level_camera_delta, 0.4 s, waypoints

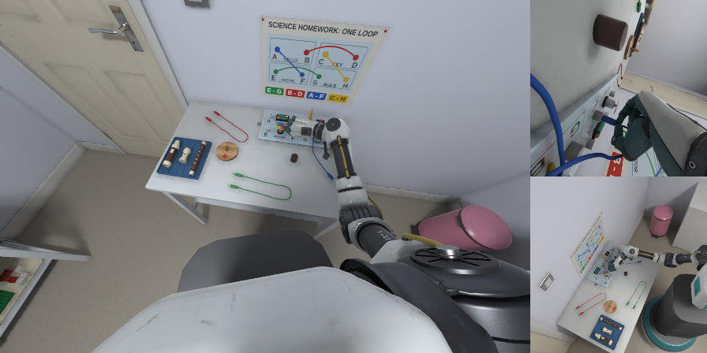R 127 576 570, -21 40 89, -97 0 -23, 0, tips 17 38 105, 19 52 107, 7 45 63, -10 42 56, -22 42 51. Base. Head -9 57. Camera 637, 1 88 47, 100 -1 0

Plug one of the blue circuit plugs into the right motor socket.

R501497495500500500501t500493501i499510500m499499507r500499505l501497506
